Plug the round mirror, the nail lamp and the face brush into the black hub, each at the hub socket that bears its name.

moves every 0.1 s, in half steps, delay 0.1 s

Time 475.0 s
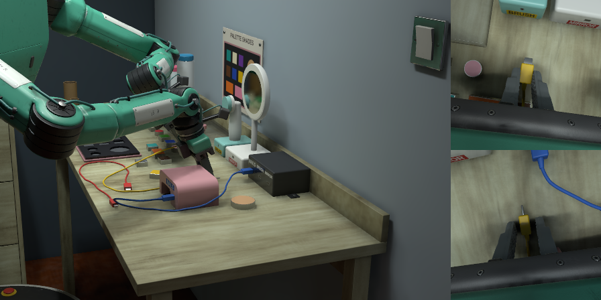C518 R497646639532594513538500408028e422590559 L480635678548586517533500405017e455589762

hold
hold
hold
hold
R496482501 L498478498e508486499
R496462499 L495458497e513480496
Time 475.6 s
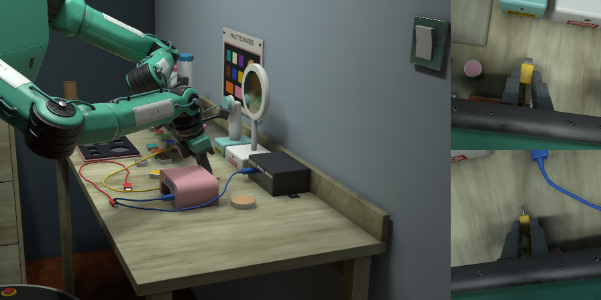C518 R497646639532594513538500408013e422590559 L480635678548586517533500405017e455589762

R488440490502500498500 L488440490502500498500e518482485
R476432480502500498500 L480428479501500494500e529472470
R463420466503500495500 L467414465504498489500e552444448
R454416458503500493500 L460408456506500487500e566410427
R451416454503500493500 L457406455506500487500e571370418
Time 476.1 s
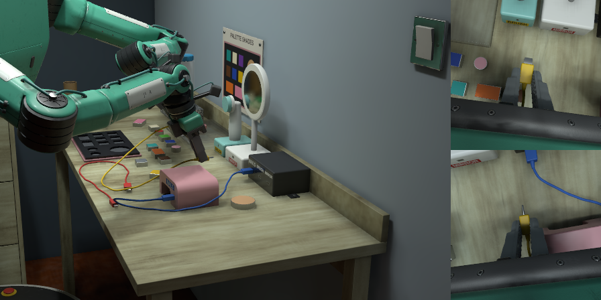C518 R491629635534593515538500408013e420584551 L475617673553583518533500406017e462581756

R452418458503500493500 L458410461504500487500e560348418
R452418458503500493500e471464442 L455414486503498493500e538358440
R449414456503500493500 L448420516e515384479
R445408457503500493500 L465448551498496511500e489404541
R442410460503500493500 L496488578493496519500e466418606
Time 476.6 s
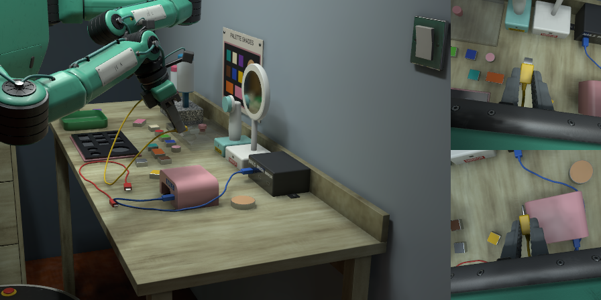C518 R478607623540590517538501408013e413575535 L463595670558579520533500406017e475547740

R434418471501500496500 L542504566491496520500e455422614
R421428490 L583498530492496512500e464446572
R409454514 L604490491494496503500e484474525
R405476537499500506500 L608484470498496498500e503490491
R405498558498500511500 L604492459497498496500e512500467
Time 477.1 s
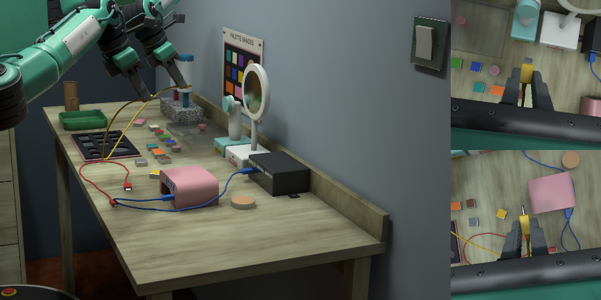C518 R458590620543588518538501407013e406567525 L480594679548586518537499407017e467530760

R409512571498498511500 L599502450497498496500e519504458
R419524582498498511500 L591518441
R432532587496500513500 L579534431499500496500
R467540589496500511500 L565550423
R506548590497500509500 L551564420
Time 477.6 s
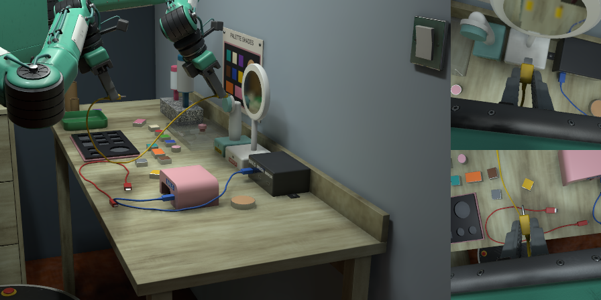C518 R438595640534593516538502408013e419569540 L505598663549585518538497408017e472532747

R541550580 L536572418
R565548568500502502500 L524578418500502500500
R579548555 L516580418502502502500
R583552552500500498500 L512584419502502502500
R574558552 L510584419
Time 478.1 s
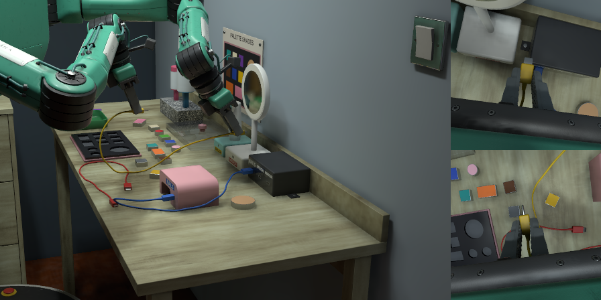C518 R453609659531594514537501407013e429576559 L514618643548586519538499408017e477545724

R558566551500502498500 L510582421500502502500e492558408
R536562540 L508572430e488550413
R517550527 L503560440500502500500e485546430
R505532515 L499540460500502500500e489532449
L496516480
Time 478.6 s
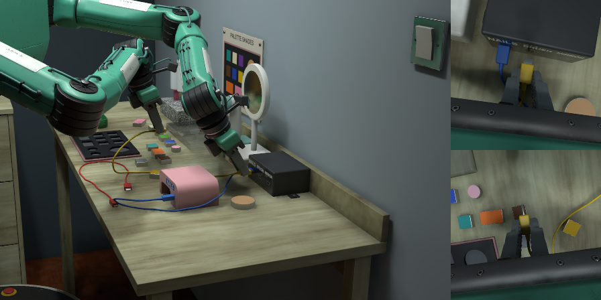C518 R463624670531594513536500407013e430582571 L517637625547586519537500407017e475558703

hold
hold
hold
L507500503502502500500
L515502505502504498500
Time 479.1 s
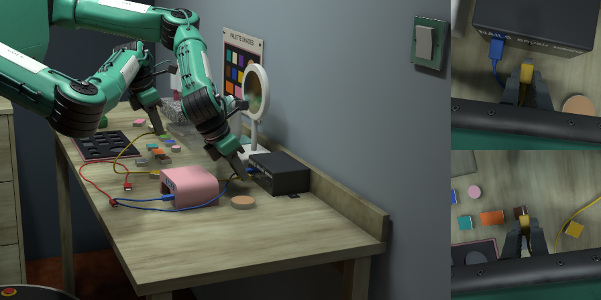C518 R464625670532594513536501407013e430583572 L517638624547586519537500407017e475559700

L516502507
L514502508
L513500506
L513500506
L514498508502500498500
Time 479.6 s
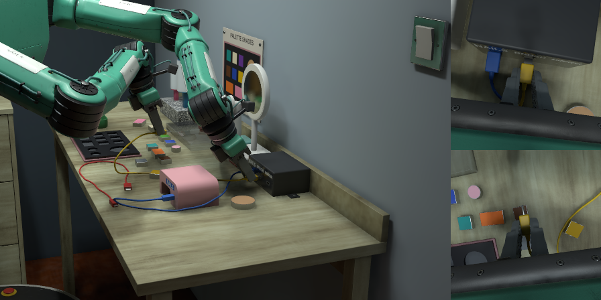C518 R464625670532594513536501407013e430583572 L522639626548586518535500406017e475560701

L516498509501500496500
R500500500 L516498509
hold
hold
hold
L516498509
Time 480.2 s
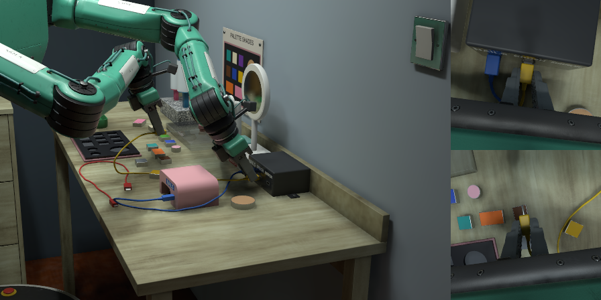C518 R463625670532594513536501407013e430583571 L522639626548586518535500406017e474560701

L521498513
L527498513501500494500
L529498515503498491500
L523498512
hold
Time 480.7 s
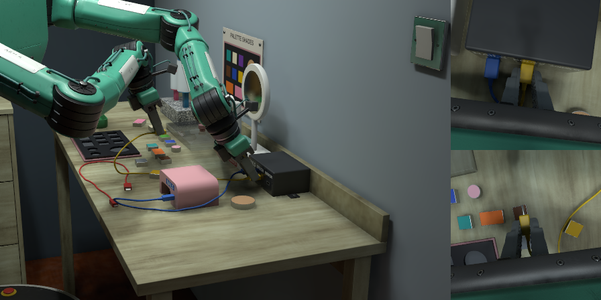C518 R463625670532594513536501407013e430583571 L523639626548586518535500406017e475560701

hold
L516498509501498496500
L507498505
L500498502500498498500
L493498497
L493498497500500500500
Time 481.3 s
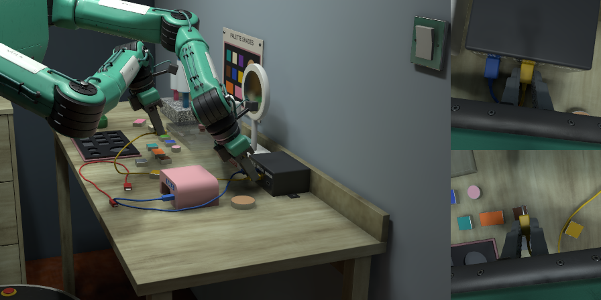C518 R464625670532594513536501407013e430583572 L523639626548586518535500406017e475561702

L494498499500500500500
L494498499
hold
L493498497500500502515
hold
hold
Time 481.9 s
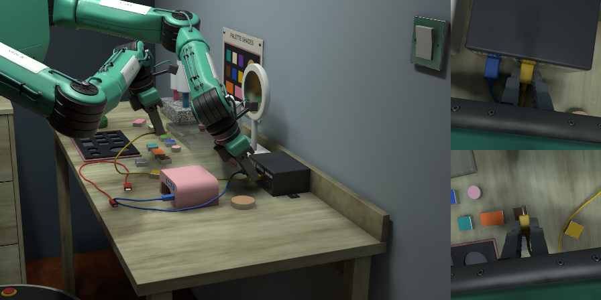C518 R464625670532594513536501407013e430583572 L523639626548586518535500406018e475561701

L496498501
R499500504 L496496501
R504504520 L494480499
R508508543 L490460500e504476501
R513506573500498498500e516496566 L488442512e507462519
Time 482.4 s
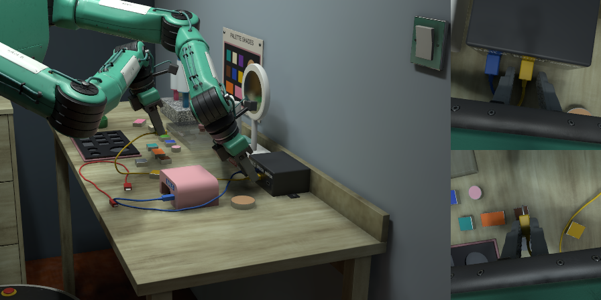C518 R464625670532594513536501407013e431583573 L522639626547586518535501406032e475560702

R521506592501496494500e517494582 L491428530e509458539
R544508584501496492500e514494577 L500416547e510454555
R566516561501496494500e509496561 L504410556e507450562
R583534530502498500500e502502544 L507410562e504450568
R583550507501500504500e498508535 L505422564500500500500e500456569
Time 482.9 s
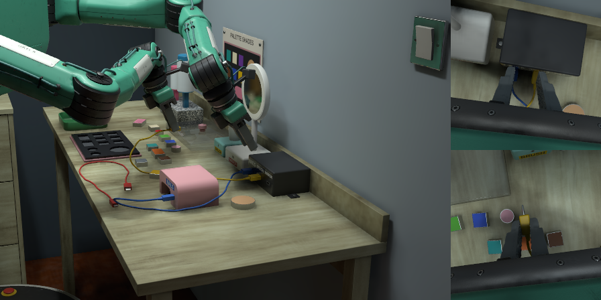C518 R474629691535593514539499408013e434582592 L521619635548586518535500406032e477548713

R569550498501502504500e497510527 L504442556
R550538497501502504500 L502460542
R526520495 L500480522
R508504497
L496498499
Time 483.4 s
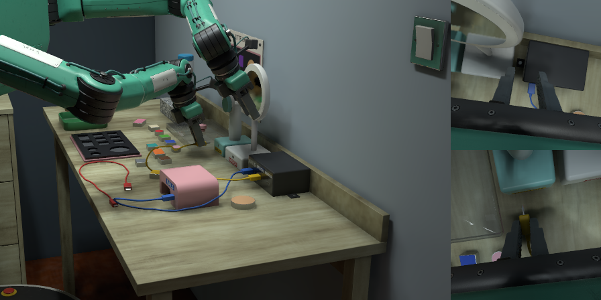C518 R490639692531594513538500408013e434584600 L523606647548586518535500406032e477540727

hold
R498498498
hold
R503498495
R513500492500500498500
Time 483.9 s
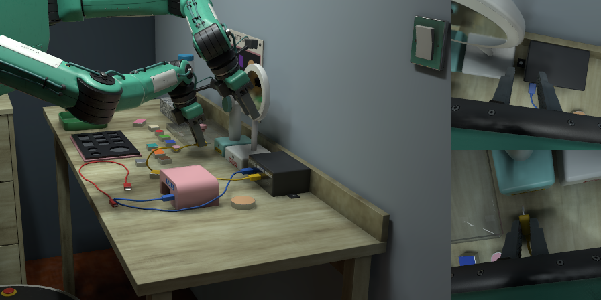C518 R490639692531594514539500408013e434584600 L523605648548586518535500406032e477540727

R517502493
R516502497502500498500
R514502499 L498498498
R513502502
R511502504
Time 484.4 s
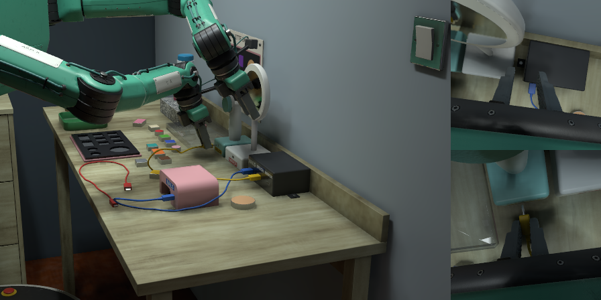C518 R495640691533593514539500408013e434584600 L523606648548586518535500406032e477540727

R511502504
R513500504
R515500505500500498500
R517498505
R517498505501500496500
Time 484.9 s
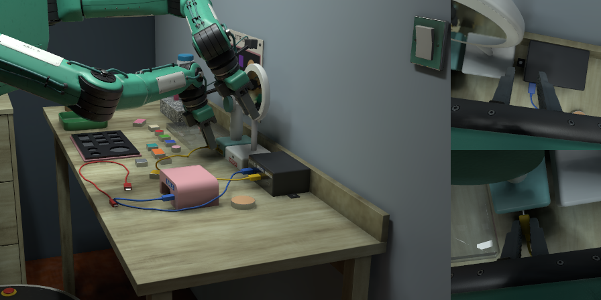C518 R498641693533593514539500408013e434583604 L523605647548586518535500406032e477540727

R519498505
R521496504501502496500
R521496502
hold
R521498502
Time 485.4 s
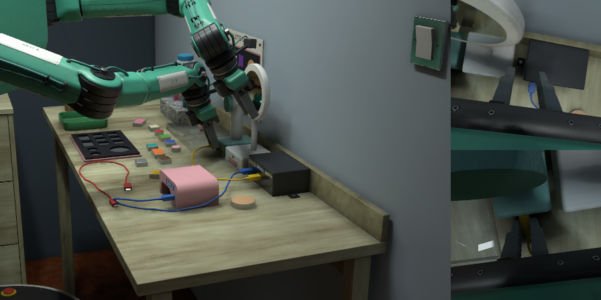C518 R499641694532594514538501408013e434583607 L522605647548586518535500406032e477540727

hold
hold
R514498501
R508498501501500494500
R500498498502500498500
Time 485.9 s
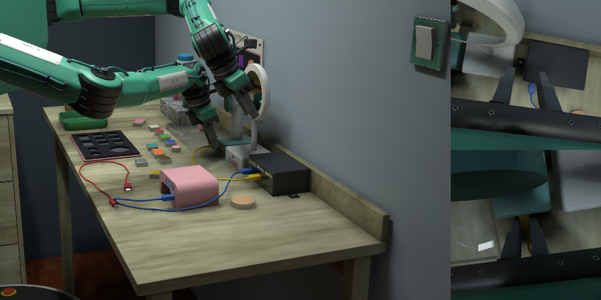C518 R499641694532594513538500408013e434583607 L523605647548586518535500406032e477540727

R493498497
R493498497500500498500
hold
hold
hold
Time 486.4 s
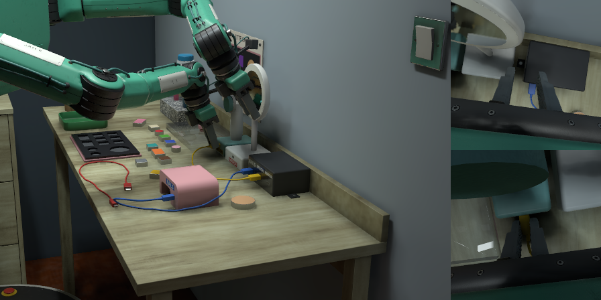C518 R499641694533594513538500408013e434583605 L523606648548586518535500406032e477540727

R496496499
hold
R496496499500500500515
hold
hold
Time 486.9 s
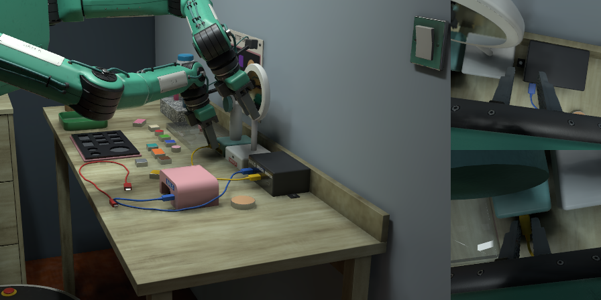C518 R499641693532594513538500408026e434583605 L523606647548586518535500406032e477540727

hold
R496494499 L496492499
R489480496 L483472495500508500500
R478466490500504500500e506484479 L468448492500518500500
R465458478500516500500 L455422490500526500500
R457458465500528500500 L447406487500532500500e491450528
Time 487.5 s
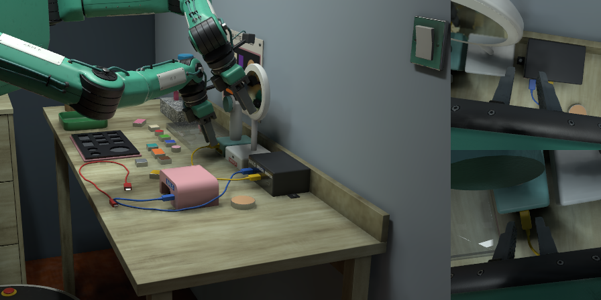C518 R497637693532594513537500407028e435581603 L520600647549586515529500404032e476537729

R452466446500534502500 L442402484500534502500e489448528
R450476426500536502500 L442406484500536502500e488454524
R451482407500534500500 L442414484500538502500
R453484397500528500503 L445430486500538500500
R452488391500524500500 L449448487500538500500
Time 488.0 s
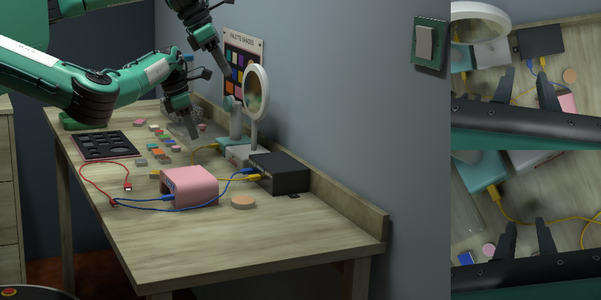C518 R485629677535594504509501400028e434582587 L505576644551586499497500400032e473524737

R454490390498522502500e473508405 L455468486500538502503
R453492389498524502500e469506408 L459488487500538502500
R451494389498528500500e463506409 L466504490500538502500
R448500392500532500500 L468522492500540502500
R449504395500536502500 L468534492500540500500
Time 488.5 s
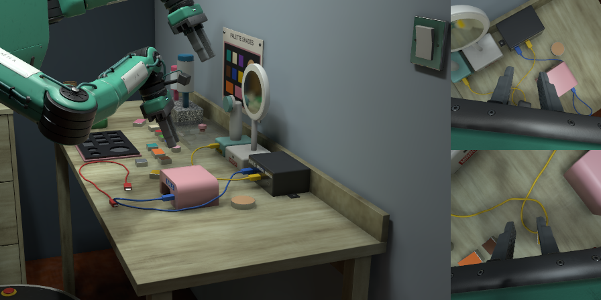C518 R473627648535594496486500401031e426585562 L494570641547586481463500407035e471523744

R450508403498538502500 L470546491500540500500e500532520
R452510413498540502500 L470552491500538500500e500532520
R454512425500540500500 L464560492500538502500e500534520
R456514435500540500500e464512460 L458564493500538502500
R457516441498540500500e477490462 L452570490500540500500
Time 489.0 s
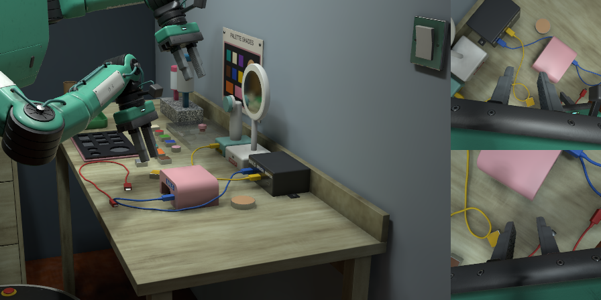C518 R461628626531594486457501410031e414589545 L487580639538586467435500424035e471530750

R460516446498540502500e487470462 L443578490500540500500
R462516450500540502500e485472464 L435582489500538500500
R462514450500540500500e484476466 L429586488500536500500
R459516451500540500500e480480469 L426586487500532502500
R461516452500538500500e482476469 L427580489500530502500
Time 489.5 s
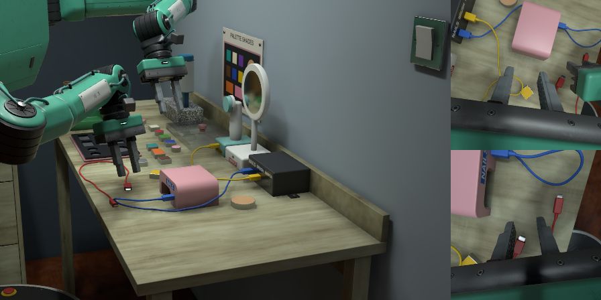C518 R450633610523594474425500434031e408584535 L471603636523586455411500455035e471542752

R464514456500536500500e482478471 L437566491500526500500
R469512463500532502500e480492477 L454550492500518500500
R480506479500518502500 L477524496500510500500
L490508500
hold
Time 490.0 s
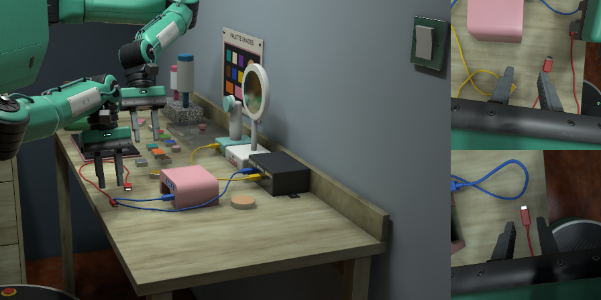C518 R442637599514594469409500459031e403581528 L457619634513587452404500473035e472551749

hold
hold
R500500500500500500497
R503512495500498500500
R507524493500496498500
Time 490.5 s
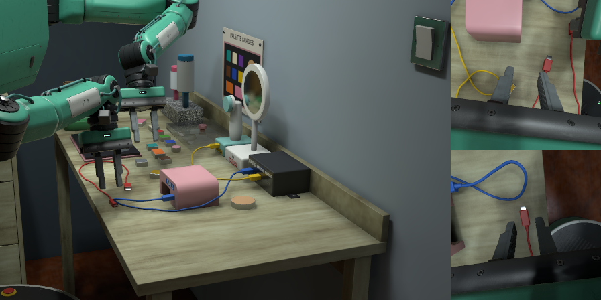C518 R442637599514594469409500458028e403581528 L457619634513587452404500474035e472552749

R504530491
R503530493500498500500
R502528498
R500526500
R498514500
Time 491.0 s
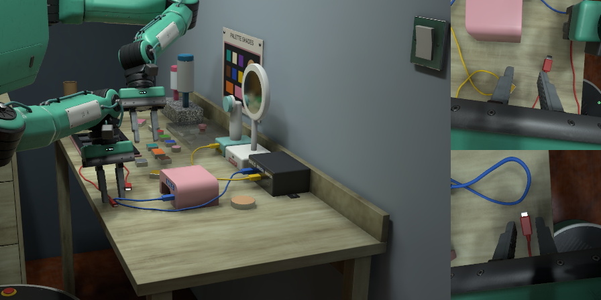C518 R443645598515594469410500457028e401584528 L457619634513587452404500474035e472551749

hold
R496504501500500500472
hold
hold
hold
hold
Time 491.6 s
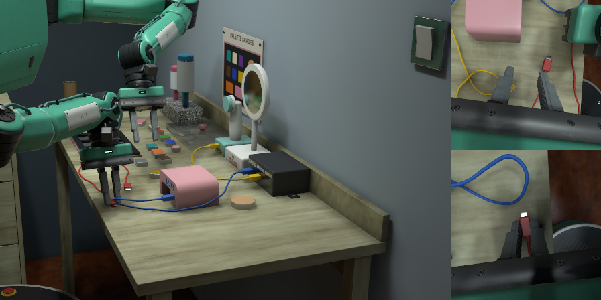C518 R443646598515594469410500457013e401585528 L457619634513587452404500474035e472552749

hold
R502488500 L493508495
R501474492e500482488 L486518490
R492466465e480470467 L477534484
R483472440e459468453 L468544479
R487478441e458474457 L463550476
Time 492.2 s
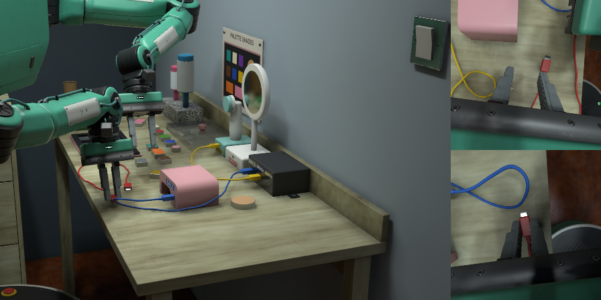C518 R443642595515594469410500456013e400582525 L455623632513587452404500474035e473555746

R494486454e468480469 L463548476
R496488464e473482474 L472538483
R494488467 L480528489
R494490479
L496502499
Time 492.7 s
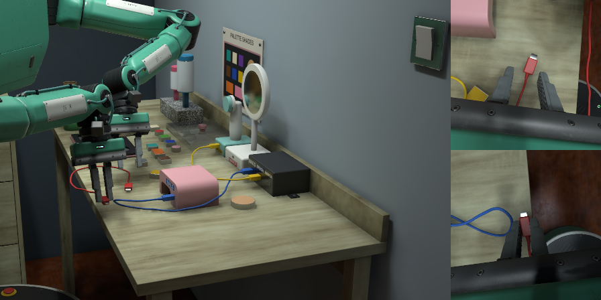C518 R441639582515594469410500457013e390576517 L447634627513587452404500474035e473565738

hold
hold
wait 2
R498498502 L498500502
hold
R498498502
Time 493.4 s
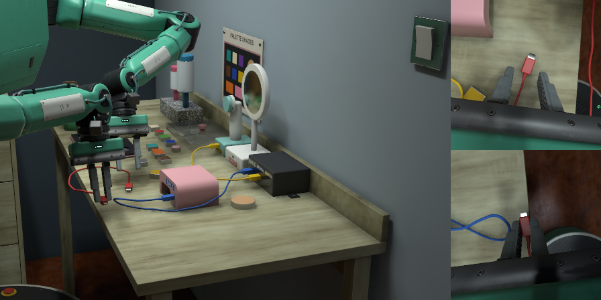C518 R440638581515594469410500457013e389575516 L447635626513587452404500474035e473566737

L498498502
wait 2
L499504494500506500500
L500510488500514500497
L499518482502522500500
L499520482502524500500
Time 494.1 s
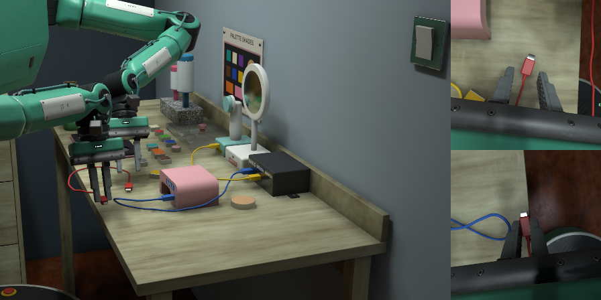C518 R440638581515594469410500457013e389575516 L447636625511587451402500478032e473565736

L498524486500518500500
L499524494500510500500
L498524498
L498522500500502500500
hold
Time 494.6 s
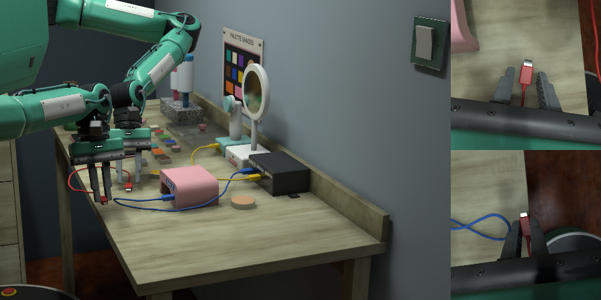C518 R440638581515594469410500457013e389575516 L447641622504587451400500491032e474566733

L498502502
hold
L498500500500500500468
hold
hold
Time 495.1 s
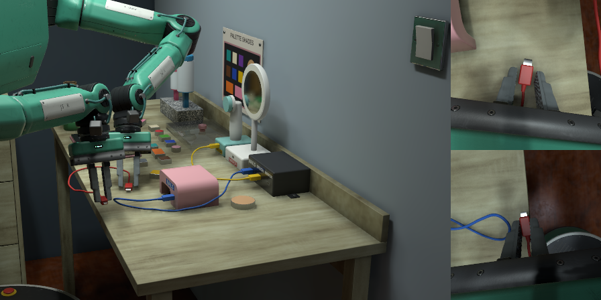C518 R440638581515594469410500457013e389575516 L447644622503587451400500492017e473567733

hold
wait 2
R498484502 L500480502500498498500
R498466502 L502460502500496498500e507472503
R494450503500498500500 L510446508500486500500
R489440504500494500500 L519446517500472500500
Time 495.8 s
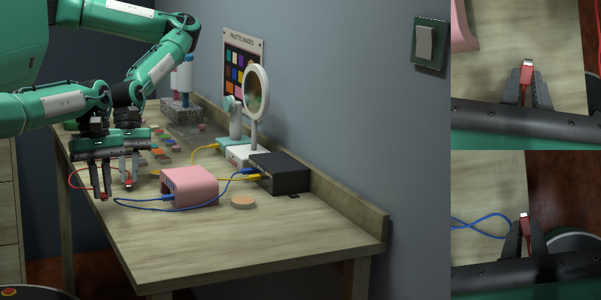C518 R441635581515594469410500457013e390574516 L447640622505587451400500491017e474565733

R483426507500490500500e502464489 L525450524498464498500
R477418510500486500500e502460489 L527458526500462498500
R476410512500484500500e506440487 L529460525500460500500
R474406513500482500500e511420492 L534458520500460500500
R472406515498482500500e513402492 L539454515500460498500
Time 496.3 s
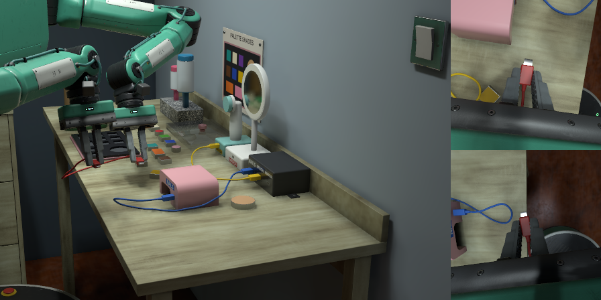C518 R436615583518594472415501448013e390564513 L454628627519587454408500461017e474562739

R473408519498480500500e509414494 L546448508498460498500
R475410531500476500500e513412504 L557442500498460498500e504488497
R479416542500474500500e523422516 L567434490500460498500e508470478
R484428558500470500500e535432526 L574430483500462498500e510460468
R488442567500466502500e543432537 L581424475498464498500e512456463
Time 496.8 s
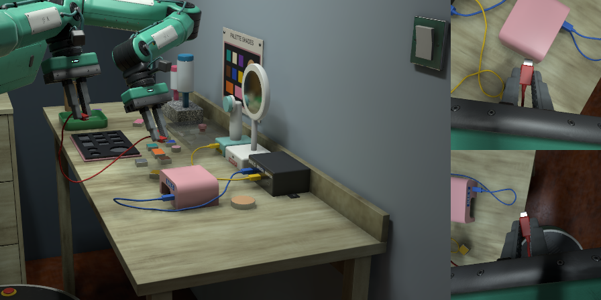C518 R430594588524594475426501433013e394540513 L466616629534586463426500433017e475556737

R493456576500466500500e551440546 L582424471498466498500e507460460
R499470584500466500500 L581426467497468496500e508460452
R503482587500466500500 L581428463497470496500
R506490588500466500500 L583430463497470496500
R506498590500466500500 L587438462497468496500
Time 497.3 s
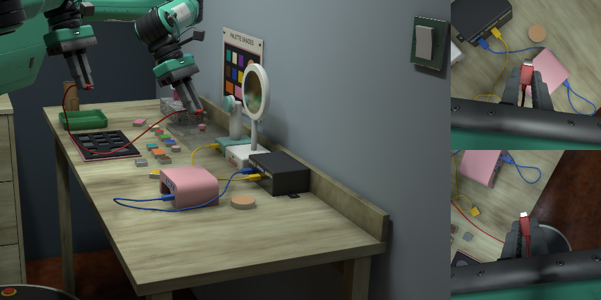C518 R429581609530594483452500412013e409527526 L490595620546585475453499412017e477545726

R509502594502466500500 L587448462498466498500e500476431
R510508592502466500500 L581470467498462498500e497482429
R512512587500466500500 L574496472500460498500
R515516585500466500500 L561534479500460498500
R519520582502466500500 L547564489500462498500
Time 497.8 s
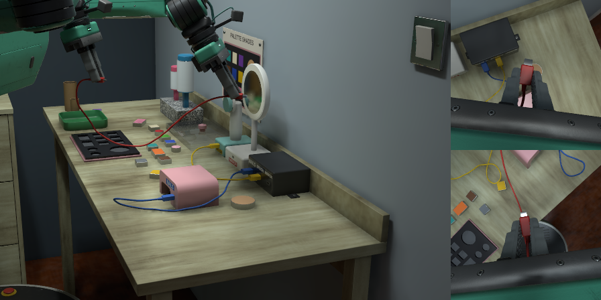C518 R432583633534594493481499402013e425528545 L513585610552585491484499401017e477540708

R522526577502466500500e529518550 L531592501500466500500
R525534573500466500500 L516608507500470500500
R532546563500466498500e523550535 L506616509500472500500e490562467
R538558554502468498500e516566521 L502616512500474502500e488560468
R542564543502468500500 L500612510500476502500e484564470
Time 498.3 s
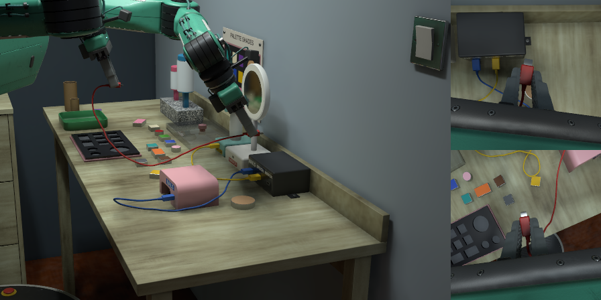C518 R439591653534594504513499401013e433534560 L521609610551586507516499401017e475553697

R543564537500470500500 L498608513502476502500e481562471
R536554528500476500500 L496594511502478502500e480554467
R524540520502482500500 L497574509500484502500e483544473
R512520510 L499540504500492500500
R503506504500498498500
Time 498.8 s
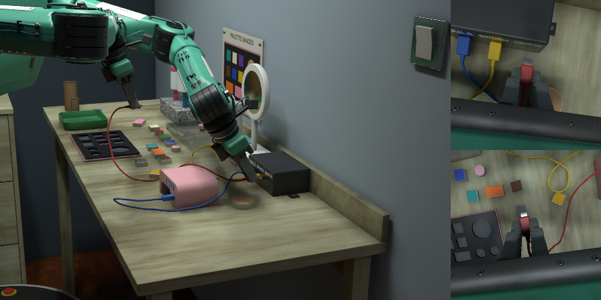C518 R449606662532594513536500407013e435545563 L522636612546587518535500406017e470567690

R498500500
hold
hold
L498498500
L497498496
L496498491498500500500
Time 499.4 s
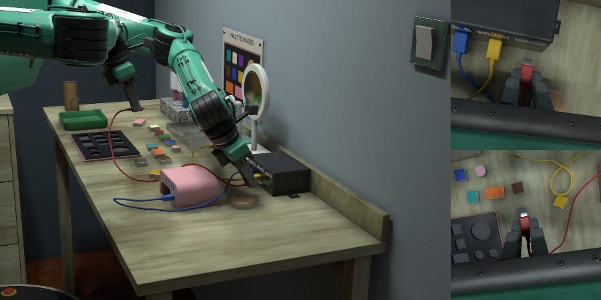C518 R450608663532594513537500407013e436546564 L522638612546587519536501407017e470568689

L496498487
L498498486
L498498488
L497498494
hold
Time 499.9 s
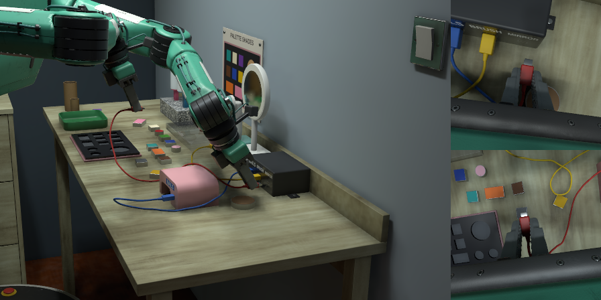C518 R450608663532594513537500407013e436546564 L521638609546587518536500407017e469569686

hold
hold
L504500511
L510502523
L513502528500502500500
L513502526
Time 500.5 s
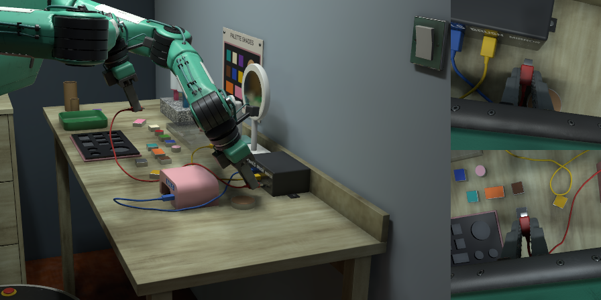C518 R450608663532594513537500407013e436546564 L523638611546587518536500407017e469569688

L513502518
L512502510502500498500
R498498500 L514502508
L514502508
L514500512
